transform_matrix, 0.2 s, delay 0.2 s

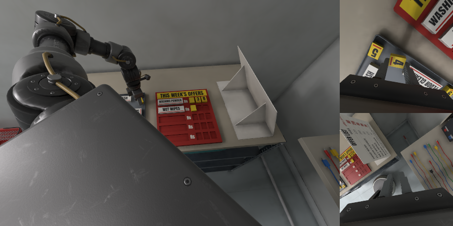R 624 -273 470, 23 19 -96, 47 -88 -6, 20. L 344 538 42, 0 0 -100, -33 -94 0, 39. Base. Head 44 58. Camera 100 49 721, 38 37 -85, 70 -72 0
right matrix: 0.855 0.466 0.229 0.624 0.432 -0.883 0.186 -0.273 0.289 -0.060 -0.956 0.470; gripper: 0.020
left matrix: 0.944 -0.329 0.004 0.344 -0.329 -0.944 0.000 0.538 0.004 -0.002 -1.000 0.042; gripper: 0.039
base: 0.000 0.000 0.000
head: 0.770 1.007

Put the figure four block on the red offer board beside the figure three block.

right matrix: 0.855 0.466 0.229 0.624 0.432 -0.883 0.186 -0.274 0.289 -0.060 -0.955 0.470
left matrix: 0.998 -0.067 0.006 0.360 -0.067 -0.998 0.001 0.516 0.005 -0.002 -1.000 0.067; gripper: 0.031
head: 0.767 1.006
